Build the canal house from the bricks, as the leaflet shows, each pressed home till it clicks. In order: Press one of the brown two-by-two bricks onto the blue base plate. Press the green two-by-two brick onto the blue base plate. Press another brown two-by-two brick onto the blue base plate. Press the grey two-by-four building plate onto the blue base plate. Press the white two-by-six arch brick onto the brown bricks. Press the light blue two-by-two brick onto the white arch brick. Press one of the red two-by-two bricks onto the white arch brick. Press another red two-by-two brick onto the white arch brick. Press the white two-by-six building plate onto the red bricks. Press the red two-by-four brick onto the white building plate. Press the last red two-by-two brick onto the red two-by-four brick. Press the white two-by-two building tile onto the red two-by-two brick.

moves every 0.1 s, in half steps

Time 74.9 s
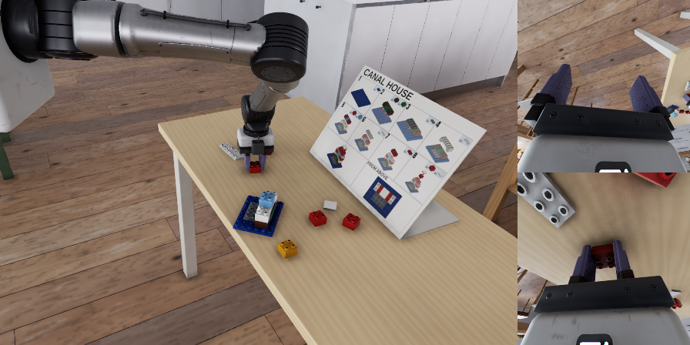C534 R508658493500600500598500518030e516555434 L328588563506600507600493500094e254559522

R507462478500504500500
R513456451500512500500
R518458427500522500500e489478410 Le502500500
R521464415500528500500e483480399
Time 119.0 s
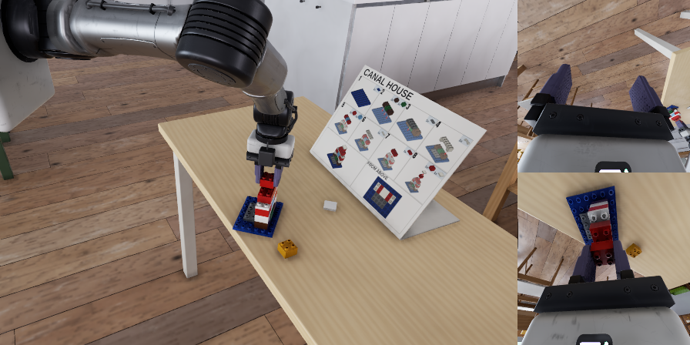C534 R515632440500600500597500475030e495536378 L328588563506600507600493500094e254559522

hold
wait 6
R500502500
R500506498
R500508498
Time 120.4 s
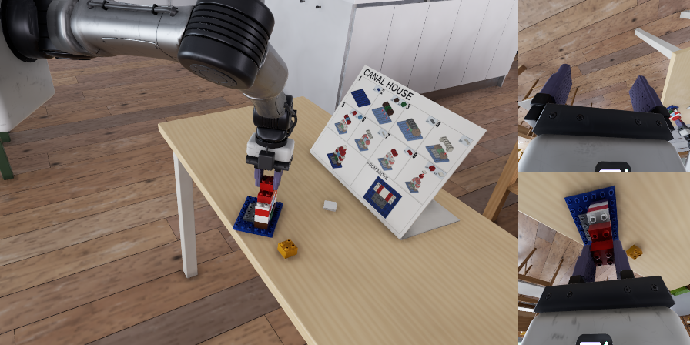C534 R515635439500600500597500475030e495537379 L328588563506600507600493500094e254559522

R500508500
R500508500
R500510500
R500514500
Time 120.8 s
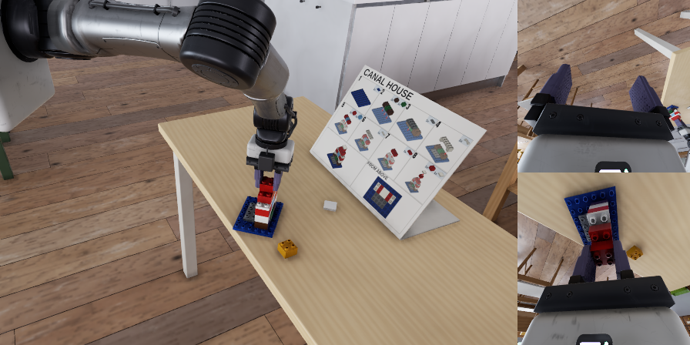C534 R515636439500600500597500475030e496537379 L328588563507600507600493500094e254559522

R498514500
hold
hold
R500506500
R500502500
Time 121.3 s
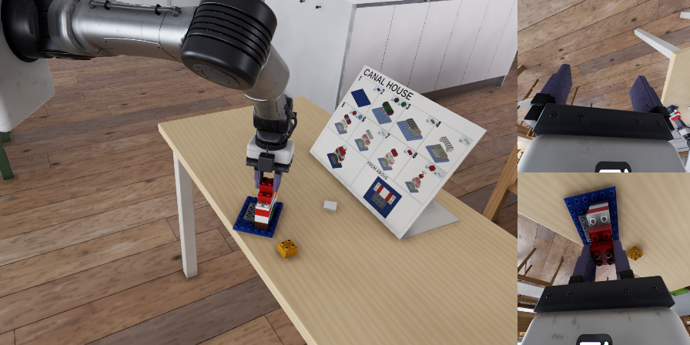C534 R515636439500600500597500475030e496537380 L328588563507600507600493500094e254559522

R500500500
hold
hold
R500500500500500500516
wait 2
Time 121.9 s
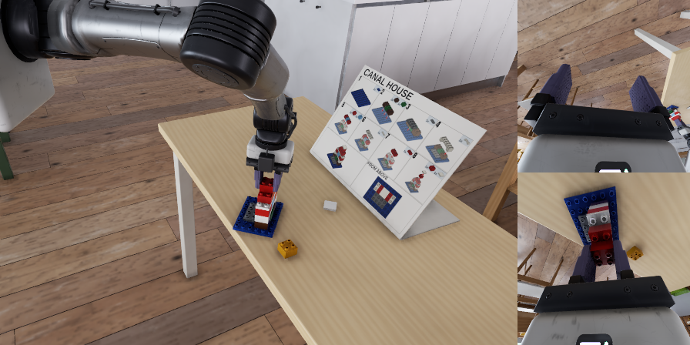C534 R515636439500600500597500475031e496537380 L328588563506600507600493500094e254559522

hold
hold
hold
R500486500
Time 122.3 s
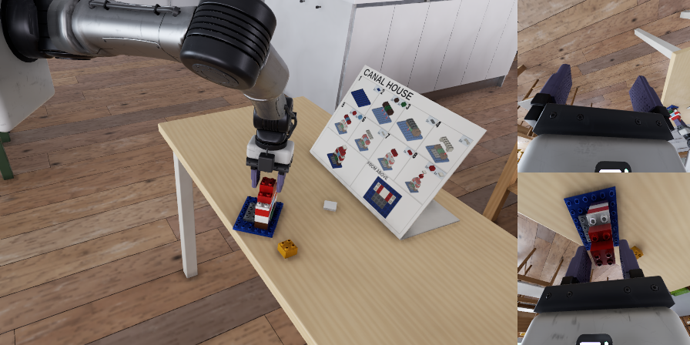C534 R515636439500600500597500475046e496537380 L328588563506600507600493500094e254559522

R500458500500500498500e483486481
R510432503502500492500e475476475
R526418509501500486500e475472477
R549446515501500482500
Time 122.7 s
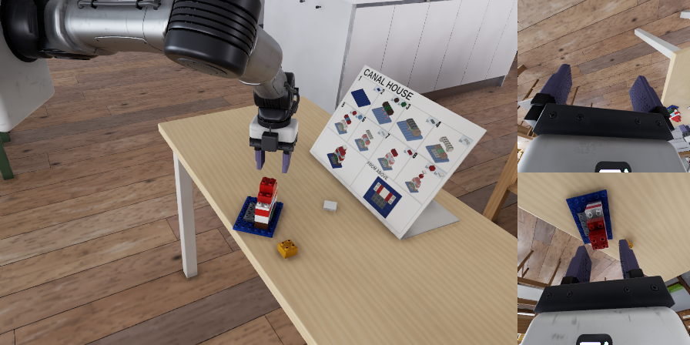C534 R519621440507600501597493475046e492532375 L328588563506600507600493500094e254559522

R571502524503500478500
R584550530503500476500
R584568532503498474500e545546548
R582574528503498474500e541552548
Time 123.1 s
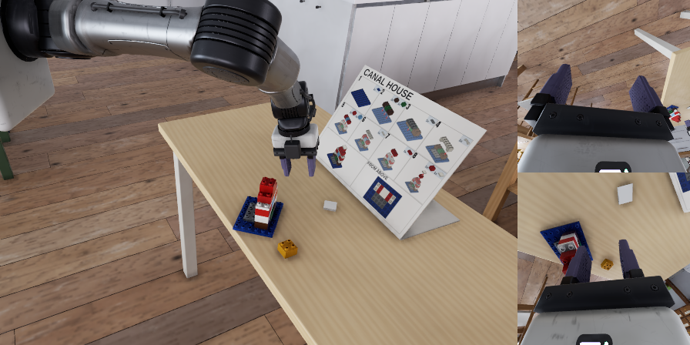C534 R536631446524597503594477475046e498537382 L328588563506600507600493500094e254559522

R580576528503500476500
R575574526503500478500
R567568524503500480500
R553562517503500484500
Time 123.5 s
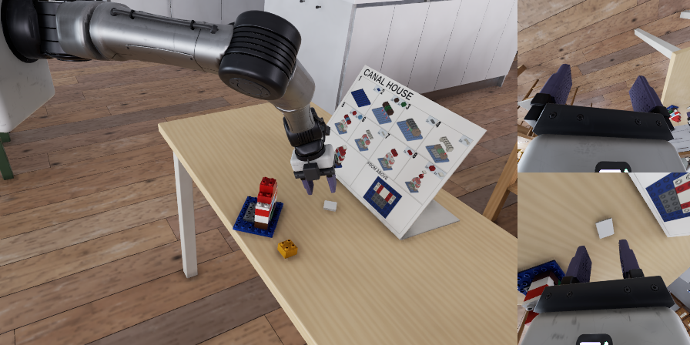C534 R550645451537593504590465475046e506547395 L328588563506600507600494500094e254559522

R535552510501498488500e518532537 Le500498500
R518536505
hold
hold
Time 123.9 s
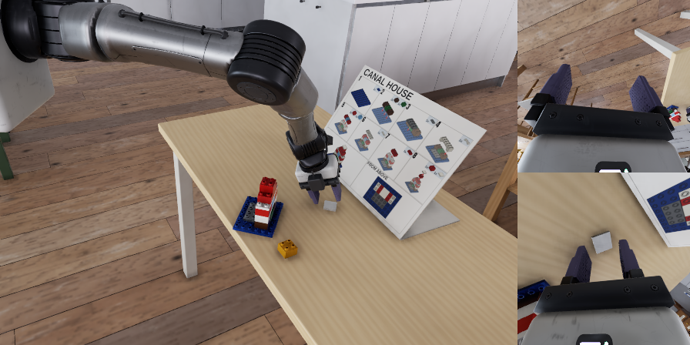C534 R555653452542591505589461475046e509551400 L328588563506600507600493500094e254559522

R500500500
hold
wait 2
R504506500499502510500
R506512500497502520500
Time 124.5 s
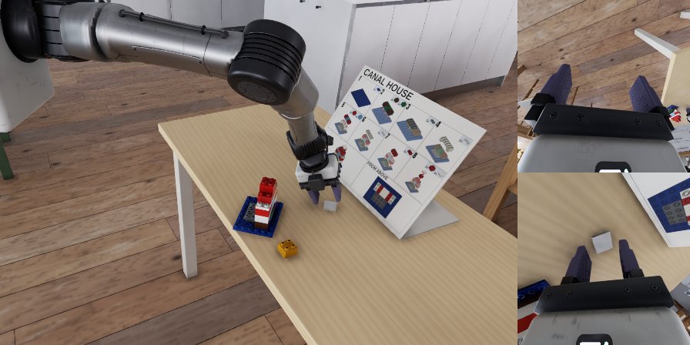C534 R555653452539592504589463475046e510551402 L327588563506600507600494500094e254559522

R506512502495500528500
R506512502496500532500
R506514502496500532500
R504512500498500532500
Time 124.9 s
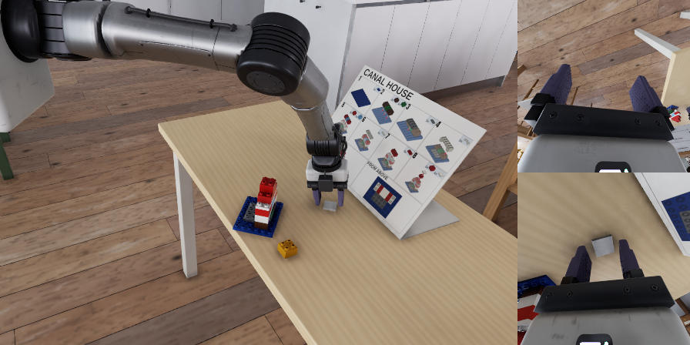C534 R556656452518598502595483475046e512551409 L328588563506600507600493500094e254559522

R502510502497500528500
R502510502497500522500
R502512502499500514500
R502514500498500508500e505504526
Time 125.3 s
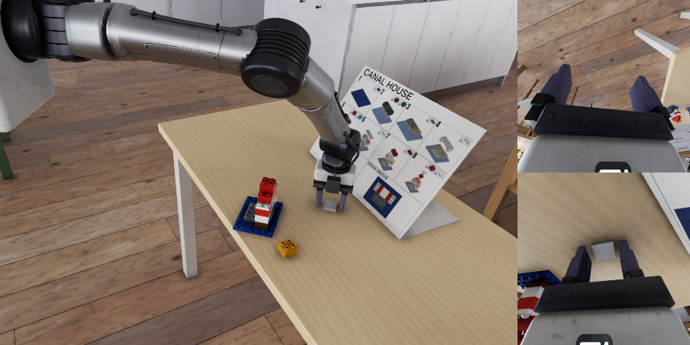C534 R557658453502600500597498476046e514554414 L328588563506600507600493500094e254559522

Re505498522
R500504500
R500500500500500500500
hold
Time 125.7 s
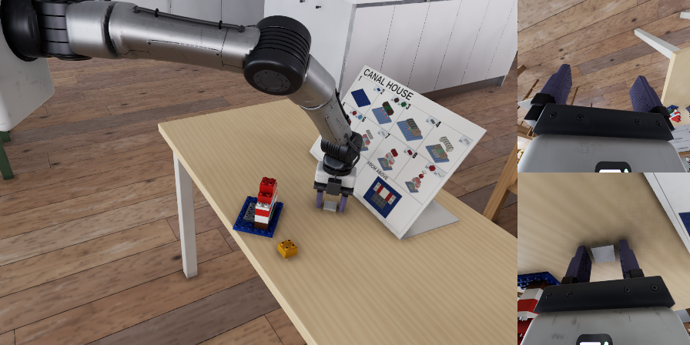C534 R557660453500600500597500475046e514553417 L328588563506600507600493500094e254559522

R500500500500500500460
R500500500500500500460
R500500500500500500460
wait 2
R500500500500500500461
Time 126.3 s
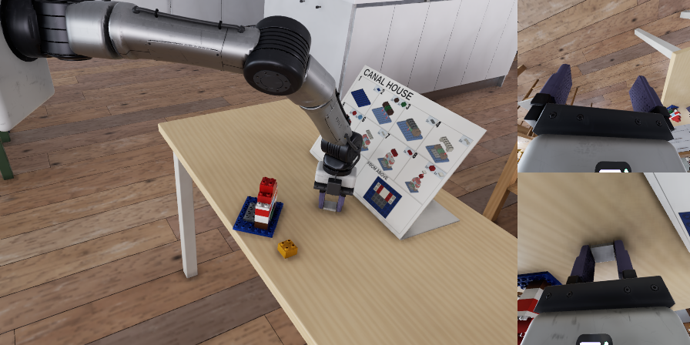C534 R557660453500600500597500475031e514553417 L328588563506600507600493500094e254559522

hold
hold
R498496500
R492478496
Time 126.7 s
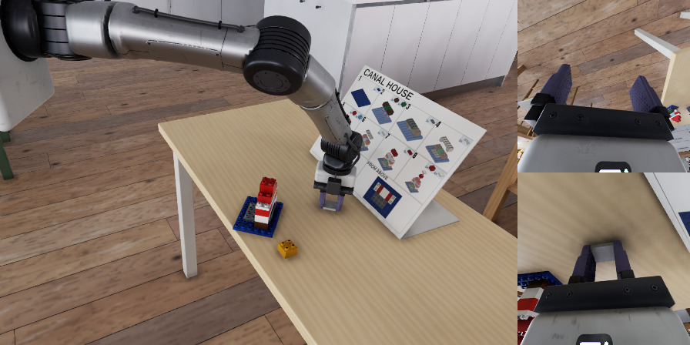C534 R557659453500600500597500476031e514553417 L328588563506600507600493500094e254559522

R482454493
R463438486
R445430481
R433430478
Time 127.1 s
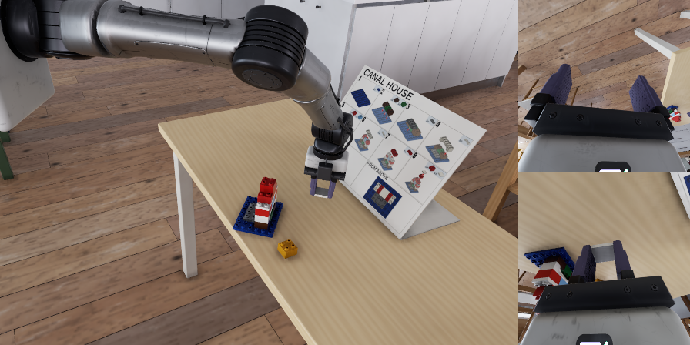C534 R548645449501600500597499475031e510547403 L328588563507600507600493500094e254559522

R429434478
R425436476e462460430
R425436476
R425436476
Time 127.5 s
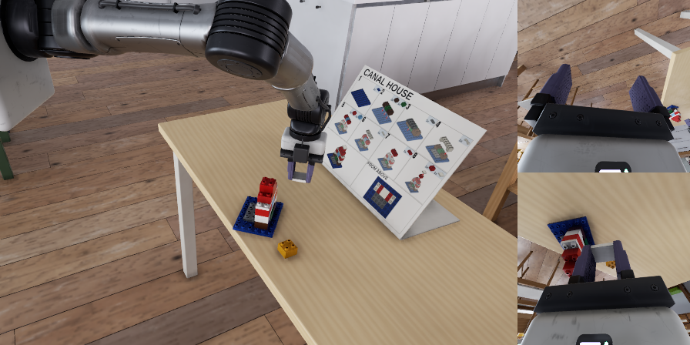C534 R532631445501600500597499476031e502537389 L328588563507600507600493500094e254559522

R425440476
R427454478500502502500e459466454
R433472478e464476460
R449502485
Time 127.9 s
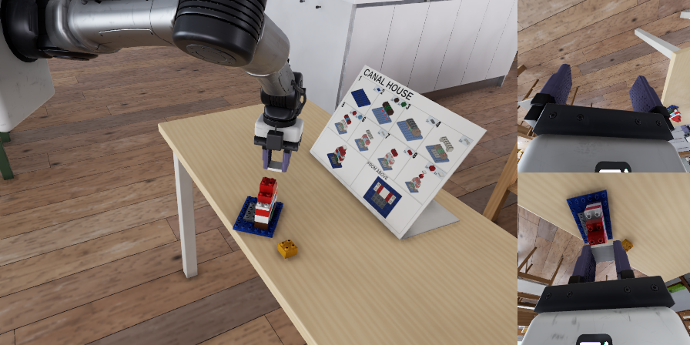C534 R518623440501600500597499475031e494530379 L328588563506600507600494500094e254559522

R470528492
R488534497
R496526498
R500514500
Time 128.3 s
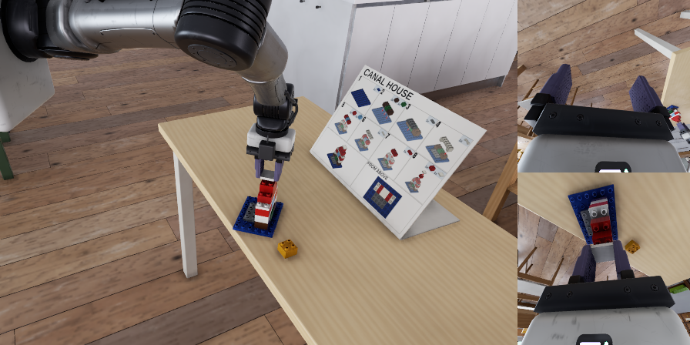C534 R515629439500600500597500475031e495531380 L328588563506600507600493500094e254559522

R500506500
hold
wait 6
R500502500
R500504500
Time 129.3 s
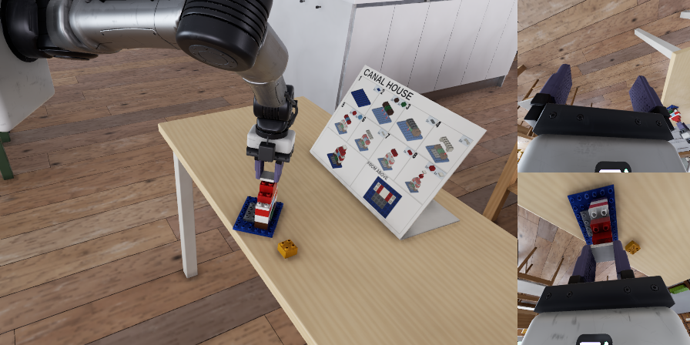C534 R515629439500600500597500475031e495531380 L328588563506600507600493500094e254559522

R500506502
R500508500
R500508500
R500506500
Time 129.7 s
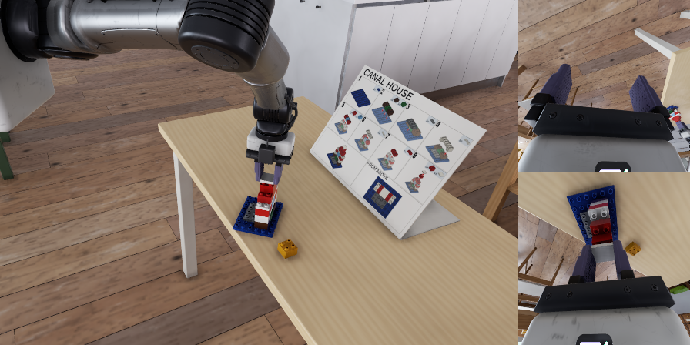C534 R515631439500600500597500475031e496531381 L328588563506600507600493500094e254559522

R500506500
R500506500
R500508500
R500510500
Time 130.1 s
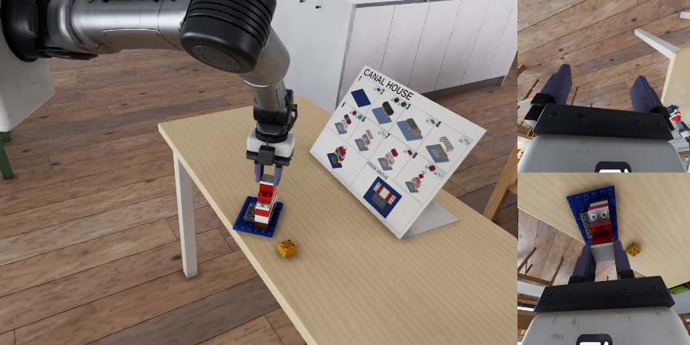C534 R515632439500600500597500475031e496532381 L328588563506600507600493500094e254559522

R498512500
R498514500
hold
hold
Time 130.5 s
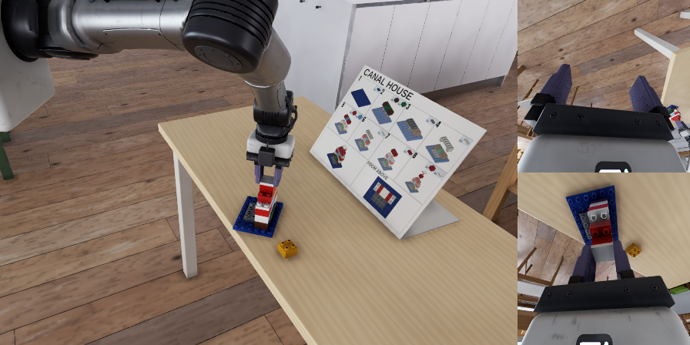C534 R515632439500600500597500475031e496532381 L328588563507600507600493500094e254559522

R498506500e500508498
R500502500
hold
hold
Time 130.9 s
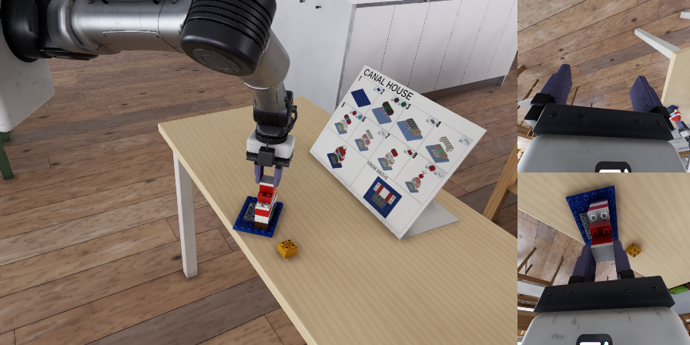C534 R515632439500600500597500475031e496533381 L328588563506600507600493500094e254559522

hold
R500500500500500500529
hold
hold
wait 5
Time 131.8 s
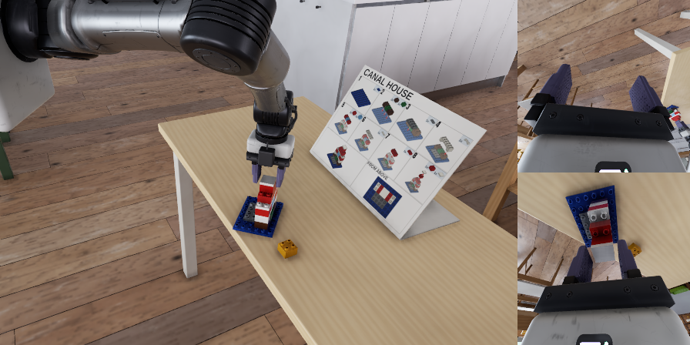C534 R516632439500600500597500475047e496533381 L328588563506600507600493500094e254559522

hold
hold
R500488498
R500466496
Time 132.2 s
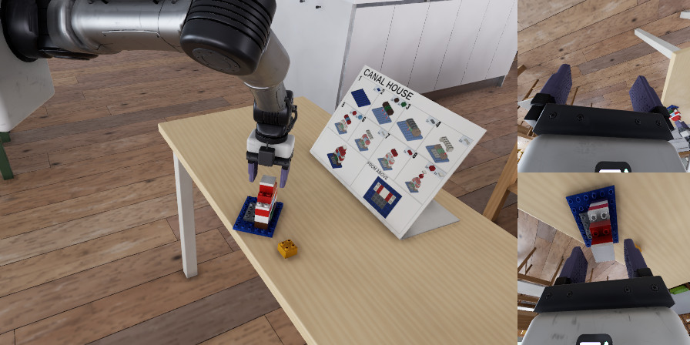C534 R515631439500600500597500475060e496532380 L328588563506600507600493500094e254559522

R501446488498500494500
R501432474497500482500e456462462
R502430462497500474500e443458453
R502438454496500470500e439458453
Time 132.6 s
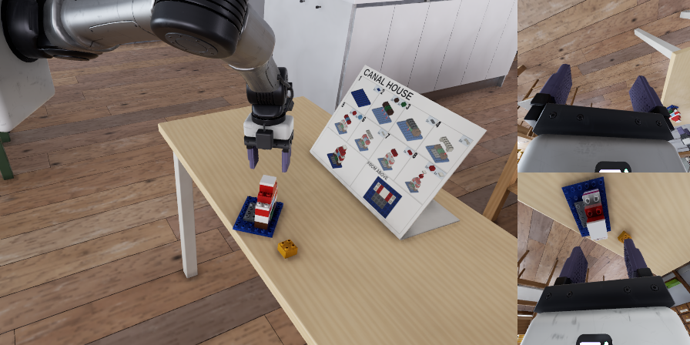C534 R516618434511599498596489475060e487524373 L328588563507600507600493500094e254559522

R501446452496500470500e440464459
R502454456497500472500e447450477
R504462462497500476500e467408522
R504470470497500482500e490372575
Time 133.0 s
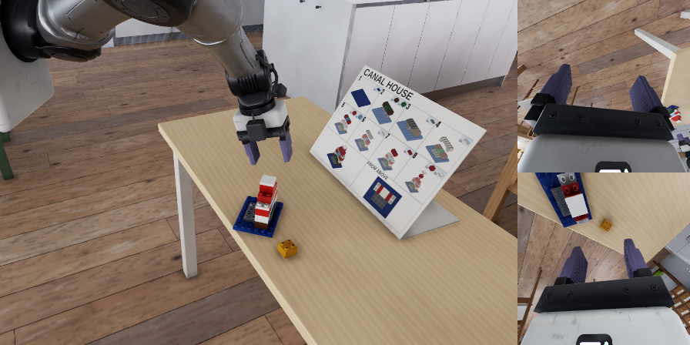C534 R516608425531595495592469475060e476511370 L327588563506600507600494500094e254559522

R501476478497500490500e503374600
R499488488500500496500e504424572
R498496496
hold
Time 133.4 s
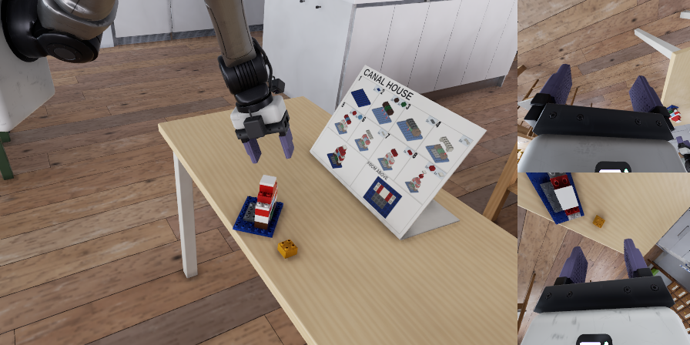C534 R516605422536593495590464476060e477494384 L328588563506600507600494500094e254559522

hold
hold
hold
hold
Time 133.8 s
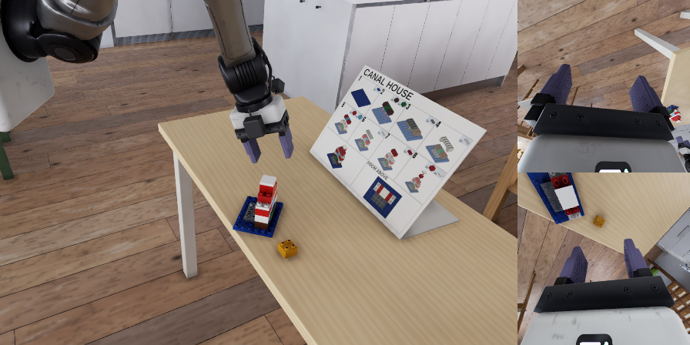C534 R516605422536593495590464476060e477494384 L328588563506600507600493500094e254559522

hold
hold
hold
hold
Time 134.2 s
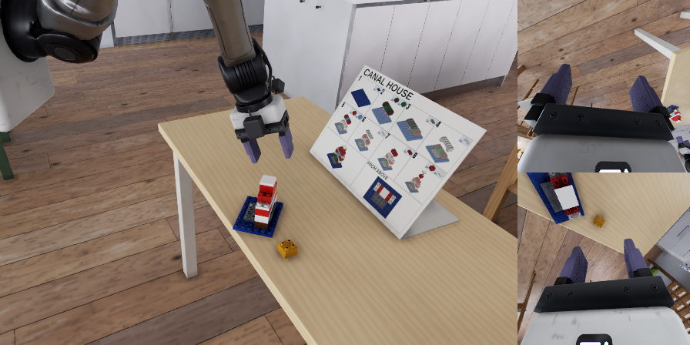C534 R516605422535593495590464476060e477494384 L328588563506600507600493500094e254559522

hold
